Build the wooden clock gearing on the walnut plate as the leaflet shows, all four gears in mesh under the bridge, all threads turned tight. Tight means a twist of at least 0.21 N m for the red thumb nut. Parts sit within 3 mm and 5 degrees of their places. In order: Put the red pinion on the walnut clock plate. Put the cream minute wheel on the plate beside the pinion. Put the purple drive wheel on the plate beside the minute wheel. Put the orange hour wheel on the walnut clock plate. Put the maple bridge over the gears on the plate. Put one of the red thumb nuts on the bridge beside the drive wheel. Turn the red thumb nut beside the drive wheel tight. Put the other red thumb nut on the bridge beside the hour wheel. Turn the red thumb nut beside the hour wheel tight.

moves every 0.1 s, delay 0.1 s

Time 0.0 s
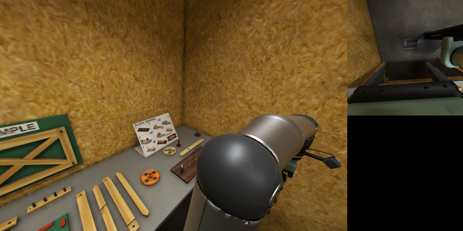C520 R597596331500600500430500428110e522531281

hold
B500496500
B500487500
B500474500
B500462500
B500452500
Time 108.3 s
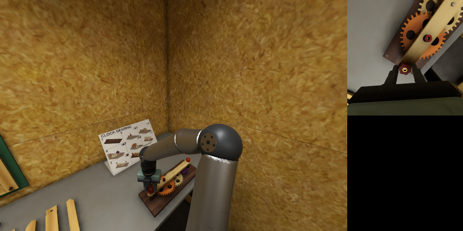C520 R471647361499600500600501492038e529540311

R500501500500501500482
hold
R500500500
hold
R501500500500504500500
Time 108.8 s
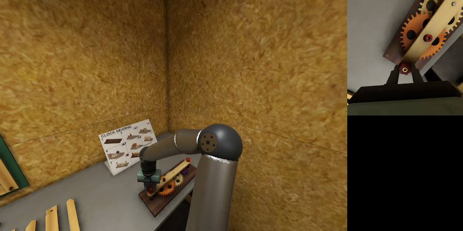C520 R471647361499600500600501491031e529540311

R500500500500523499500
R500500500500544499500
R500500500500553500500
R500500500500555500500
R500500500500555499500e483494491
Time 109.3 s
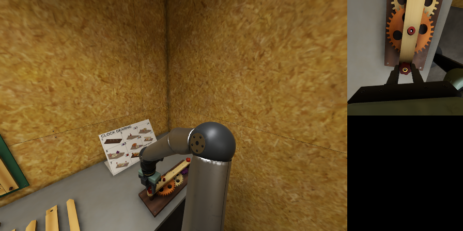C520 R471647361500600500573500432031e519536305

R500500500500555499500
R500500500500555500500
R500500500500555500500
R500500500500555500500
R500500500500555500500
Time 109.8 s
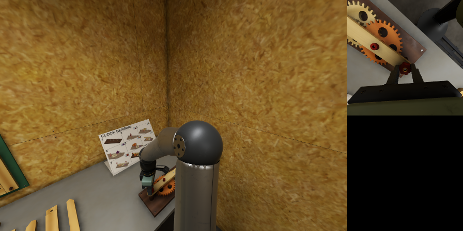C520 R471647361500600500477500403031e512534302

R500500500500555500500e495499497
R500500500500555500500
R500500500500555500500
R500500500500555500500
R500500500500555500500
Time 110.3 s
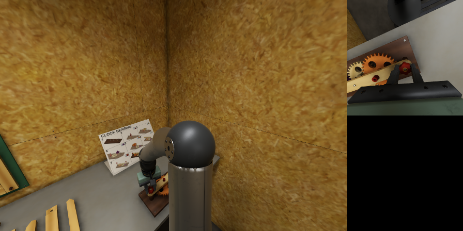C520 R471647361500600500404500472031e508533300

R500500500500555500500
R500500500500555500500
R500500500500555500500
R500500500500555500500
R500500500500555500500e499499499
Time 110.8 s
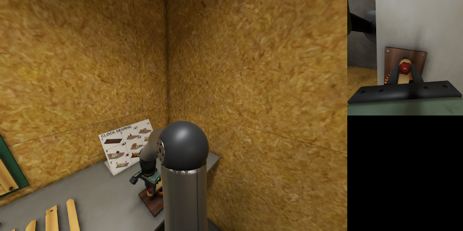C520 R471647361500600500428500570031e505533298

R500500500500555500500
R500500500500553500500
R500500500500545500500
R500500500500536500500
R500500500500529500500
